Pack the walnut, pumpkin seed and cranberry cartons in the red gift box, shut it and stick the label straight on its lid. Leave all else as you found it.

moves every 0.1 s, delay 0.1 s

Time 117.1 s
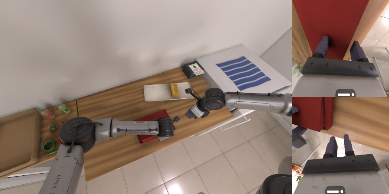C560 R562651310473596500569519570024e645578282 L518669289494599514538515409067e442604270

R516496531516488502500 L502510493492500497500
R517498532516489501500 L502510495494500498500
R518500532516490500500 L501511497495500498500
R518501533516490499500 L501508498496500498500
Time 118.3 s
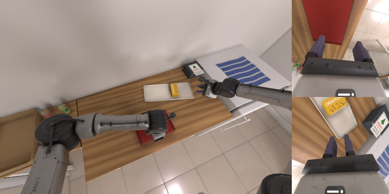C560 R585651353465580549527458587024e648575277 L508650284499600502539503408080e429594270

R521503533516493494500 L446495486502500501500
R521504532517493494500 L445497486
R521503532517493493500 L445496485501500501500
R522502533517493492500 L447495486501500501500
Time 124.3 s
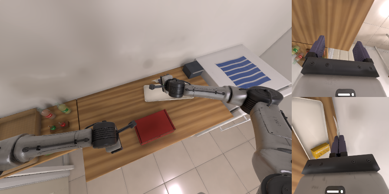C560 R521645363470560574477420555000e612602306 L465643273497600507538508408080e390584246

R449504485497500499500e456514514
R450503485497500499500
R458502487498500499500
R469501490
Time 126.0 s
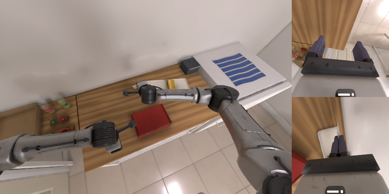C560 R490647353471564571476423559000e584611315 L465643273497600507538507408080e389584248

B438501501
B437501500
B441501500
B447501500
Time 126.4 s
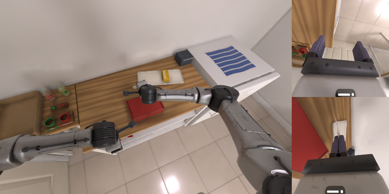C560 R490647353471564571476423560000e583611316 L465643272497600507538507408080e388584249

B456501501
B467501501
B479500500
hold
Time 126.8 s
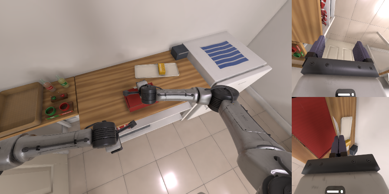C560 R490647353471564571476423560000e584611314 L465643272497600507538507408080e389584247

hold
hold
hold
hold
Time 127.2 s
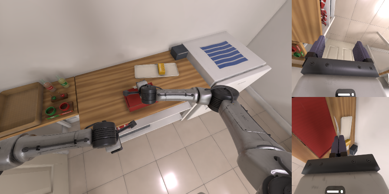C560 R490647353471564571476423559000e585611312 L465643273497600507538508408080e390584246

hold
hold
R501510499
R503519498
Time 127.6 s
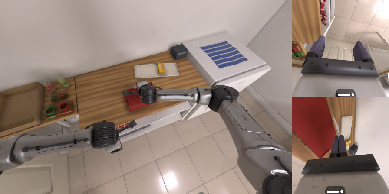C560 R490647353471564571476423559000e585611312 L465643273497600507538508408080e390584246

R502520498
R500516499
R501513497
R503513493
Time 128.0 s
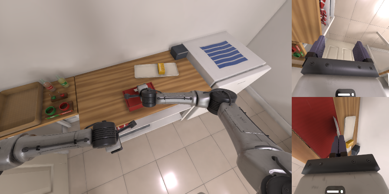C560 R491655352471564571476423559000e585614311 L465643273497600507538508408080e390584246

R505516489
R505519488
R505521488
R504520490
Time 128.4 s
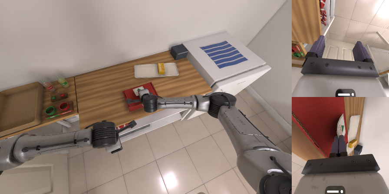C560 R493662348471564571476423559000e586618308 L465643273497600507538508408080e390584246

R503518493
R502514495
R501510497
R501506498500500500513
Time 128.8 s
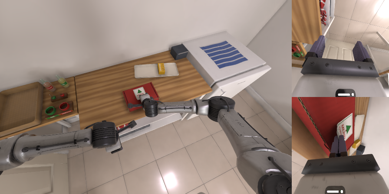C560 R494669345471564571476423559000e587622305 L465643273497600507538508408080e390584246

R500503499
hold
hold
hold
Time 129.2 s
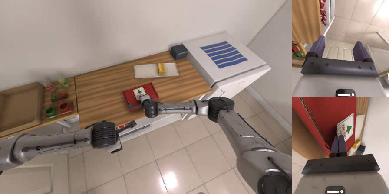C560 R494670345471564571476423559005e587623305 L465643273497600507538508408080e390584246

hold
hold
hold
R503496494
R505492489499500500500e506495502
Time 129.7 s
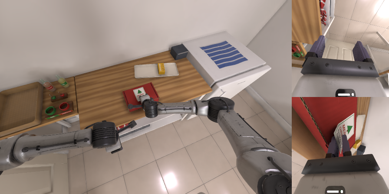C560 R494670345471564571476423559013e587623305 L465643273497600507538508408080e390584246

R507491484497500499500
R506491486494500497500
R500492501490500496500
R493495517488500495500
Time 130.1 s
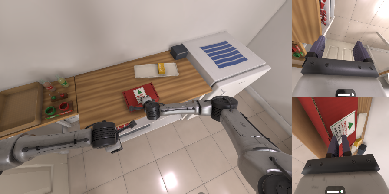C560 R496667339472568568474427563014e590621305 L465643273497600507538507408080e390584246

R490503524492500497500
R491511521497500499500
R495516511
R498515504
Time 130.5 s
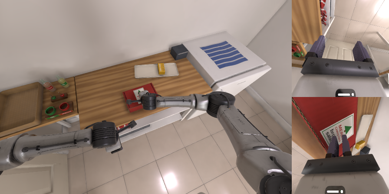C560 R493668347476576560471436571014e584618309 L465643273497600507538508408080e390584246

R499505501
R499495504
R494493517
R489496528
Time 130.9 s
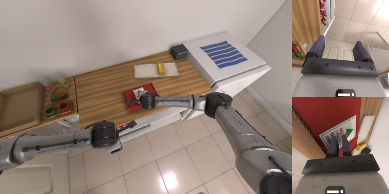C560 R492670349476576560471436571014e583619308 L465643273497600507538508408080e390584246

R491503522
R496509509
R500504502
R499495503
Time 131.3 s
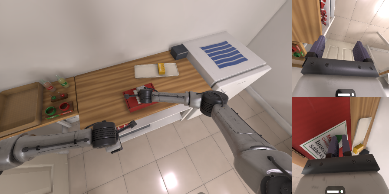C560 R489671357476576560471435571013e578618310 L465643273497600507538508408080e390584246

R494494516
R489496527
R490504521
R496509509e490499501
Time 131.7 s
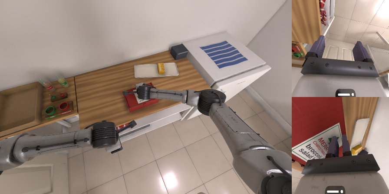C560 R486670364476576560471435571014e573616311 L465643273497600507538508408080e390584246

R501509501
hold
hold
hold
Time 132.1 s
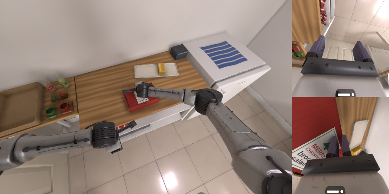C560 R485671366475576560471435571013e571616311 L465643273497600507538508408080e390584246

R501492500499500499540
R502479498499500499540
R506470486500500500540
R511471473501500500540
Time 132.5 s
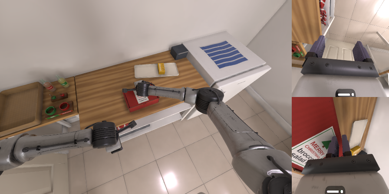C560 R485667366476577559471436571014e572614313 L465643273497600507538507408080e390584246

R513473466500500500540
R513473466500500500540
R513471467500500500535
R513472468
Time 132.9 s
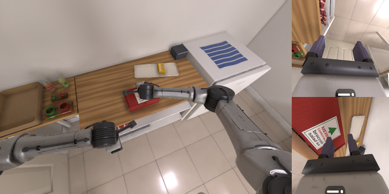C560 R491655353476577560471436571045e582611313 L465643273497600507538507408080e390584246

R511478473e514492501
R508485480e510492502
R504491489e505496501
R502496496
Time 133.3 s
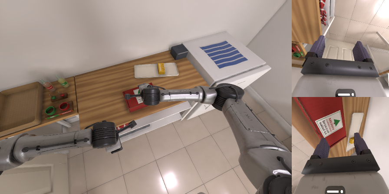C560 R495645341476577560471436571071e588608313 L465643273497600507538507408080e390584246

R501499499
hold
hold
hold
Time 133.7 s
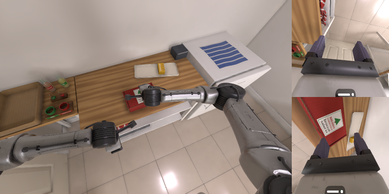C560 R496644340476577560471436571071e589608313 L465643273497600507538508408080e390584246

hold
hold
hold
hold
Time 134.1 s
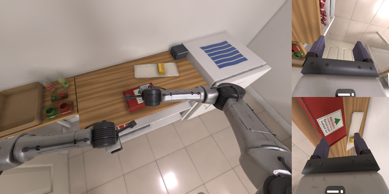C560 R496644340476577560471436571071e589608313 L465643273497600507538508408080e390584246

hold
hold
hold
hold
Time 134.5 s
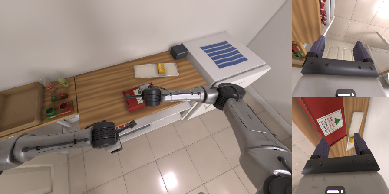C560 R496644340476577560471436571071e589608313 L465643273497600507538508408080e390584246

done
